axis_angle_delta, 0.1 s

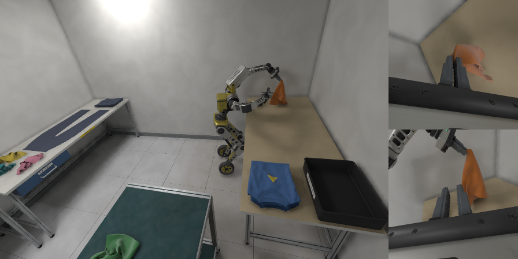R 419 -109 1120, 46 89 0, 89 -46 0, 15. L 607 130 1151, 66 -13 -74, -69 -50 -53, 4. Base. Camera -172 -1970 1913, -11 84 -54, 99 5 -13

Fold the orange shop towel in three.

right position: 0.0 0.0 0.0; rotation: 0.05 0.00 -1.00 0.1
left position: -0.4 -1.6 2.8; rotation: 0.34 -0.65 -0.69 7.3; gripper: 0.2
base: 0.0 0.0 0.0
